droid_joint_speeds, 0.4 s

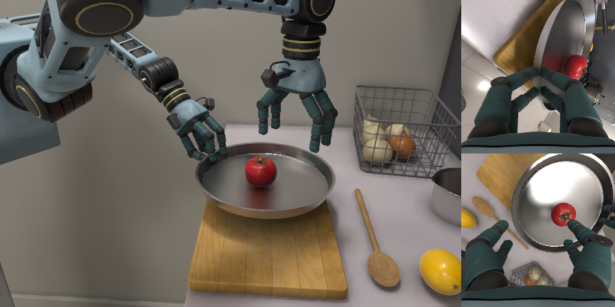R joints 17 131 -27 96 -52 82 77, 339 -546 194, 0 0 -100, 0 100 0, 89, tips 19 -53 131, 19 53 131, -19 52 131, -19 -53 131. L joints 101 -23 -106 74 -85 28 12, 338 -352 84, 5 -73 -69, 1 -69 73, 0, tips 18 7 131, 19 -7 130, -19 -4 129, -19 10 131. Torso joints 685. Camera -203 -885 466, 66 60 -45, 67 -74 0

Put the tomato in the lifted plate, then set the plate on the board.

[0.00, 0.00, 0.00, 0.00, 0.00, -0.01, 0.00, 0.20, 0.000, 0.000, 0.000, 0.000, 0.000, 0.000, 0.000, 0.000, 0.000, 0.000, 0.000, 0.000, -0.23, -0.02, -0.04, -0.07, -0.23, -0.01, 0.03, 1.00, 0.003, -0.003, -0.003, 0.000, 0.000, 0.000, -0.003, -0.003, 0.000, 0.000, -0.003, -0.003, 0.001]
